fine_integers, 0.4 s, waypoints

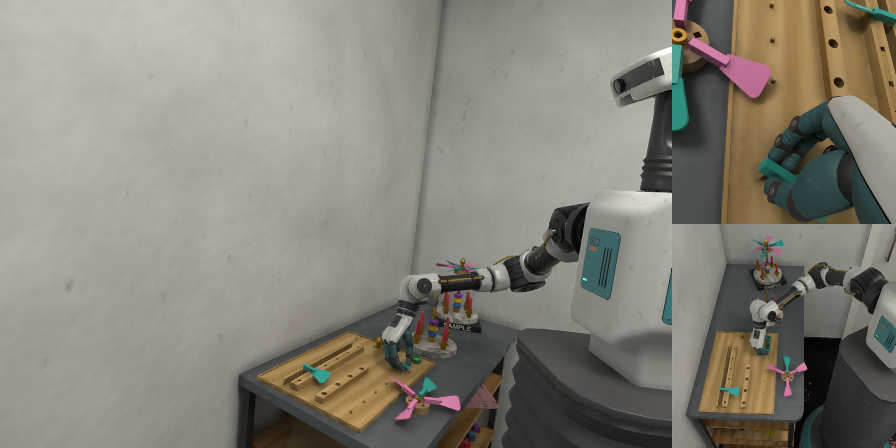R 312 -413 30, -32 5 -94, 81 53 -25, 12, tips 15 33 124, 24 61 125, 6 60 125, -10 40 66, -21 39 59. Base. Camera 477 676 545, 6 -99 -12, -99 -7 9
31240,-41284,3032,-13784,-24655,1668,1240,1548,3316,12400,2356,6071,12537,593,6041,12504,-978,4022,6576,-2144,3901,5947,0,0,0

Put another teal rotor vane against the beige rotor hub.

31217,-41291,3064,-13784,-24656,1673,0,1546,3343,12437,2363,5514,12572,595,5525,12545,-986,4055,6645,-2107,3904,6030,-2,3,-1
